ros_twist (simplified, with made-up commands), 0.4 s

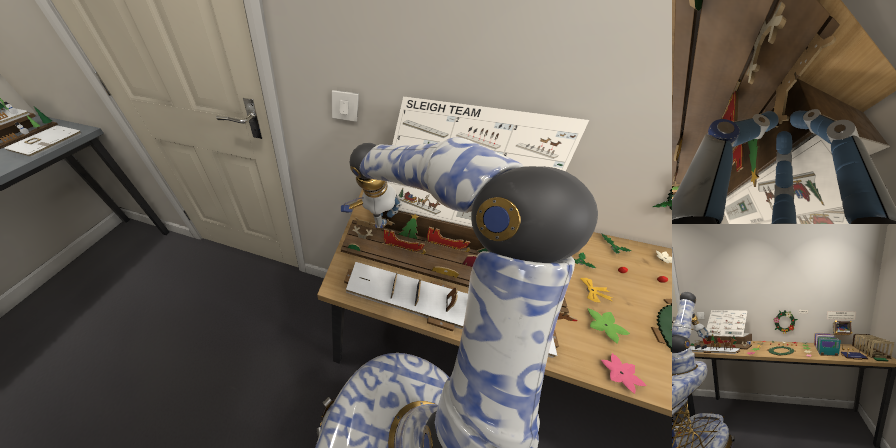R 545 181 80, 33 -23 -92, 94 3 33, 16, tips 0 -16 147, 14 8 147, -14 8 146. Base. Head 16 48. Camera 16 174 605, 65 19 -74, 28 -96 0

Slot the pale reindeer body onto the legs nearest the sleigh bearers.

twist: {linear: {x: 0.001, y: 0.001, z: -0.038}, angular: {x: 0.00, y: 0.00, z: 0.00}}
gripper: {position: 0.016}
thumb: {thumb_x: 0.000, thumb_y: 0.000, thumb_z: 0.000}
index: {index_x: 0.000, index_y: 0.000, index_z: 0.000}
middle: {middle_x: 0.000, middle_y: 0.000, middle_z: 0.000}
cmd_vel: {linear: {x: 0.000, y: 0.000}, angular: {z: 0.000}}
head: {pan: 0.00, tilt: 0.00}
